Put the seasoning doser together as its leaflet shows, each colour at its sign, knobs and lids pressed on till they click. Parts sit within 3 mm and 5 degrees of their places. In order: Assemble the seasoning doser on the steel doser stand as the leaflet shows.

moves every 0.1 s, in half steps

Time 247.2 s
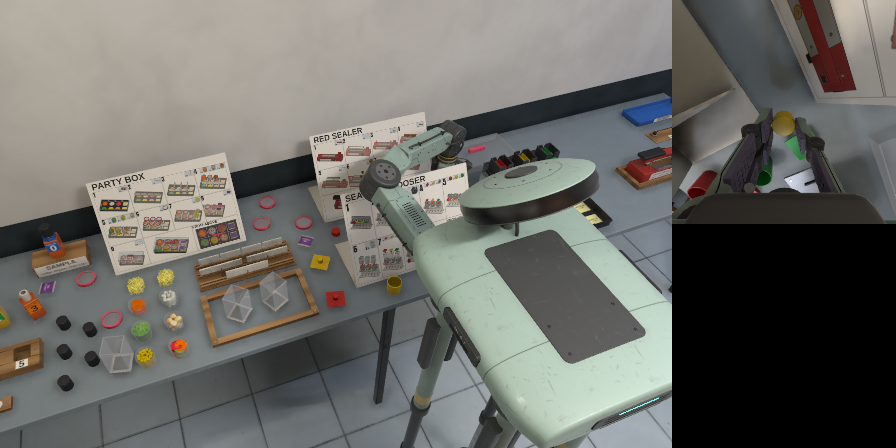C547 R592813591500600500515500599029e531742525

R502480501
R504454500501502503500
R518428502503506511500e525482509
R532414501503512518500
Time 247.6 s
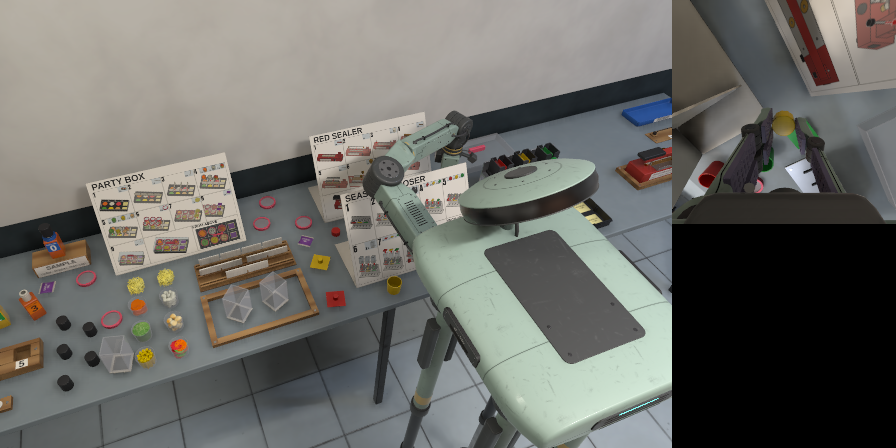C547 R594802591495600501518500598029e533739525

R546416505506516525500
R553426505508520529500e577462524
R556444504509520531500e578480527
R558454505509520531500e580482523
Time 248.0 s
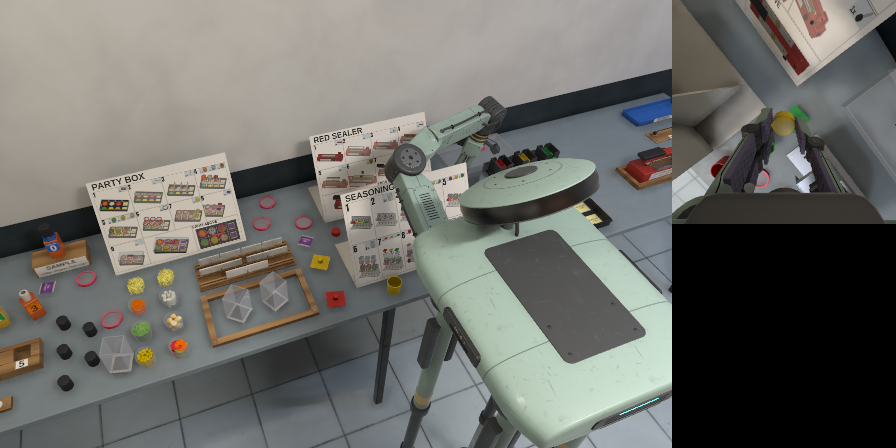C547 R605787592476597508532500595029e548733530

R558462505512520531500
R558466505514520530500
R558470505515520528500
R558472505515522528500
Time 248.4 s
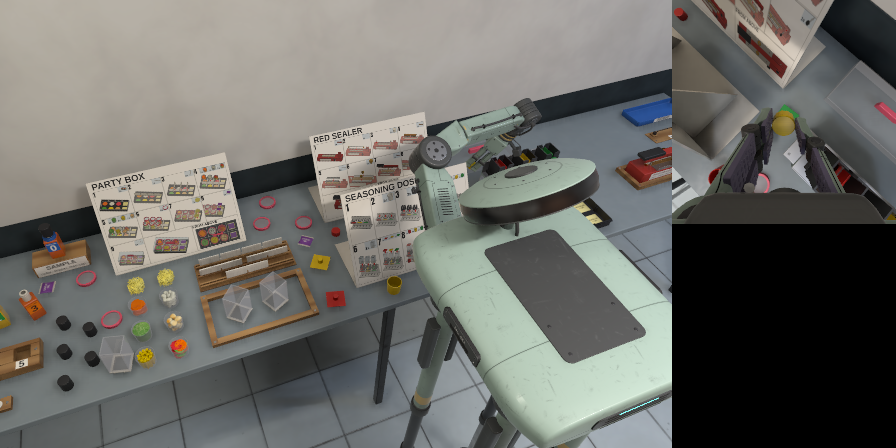C547 R618780594458588522545500589029e565728533

R560476502515520528500
R562478498516520527500e573482496
R565482498518522525500e568484493
R564486495520522524500e565490493
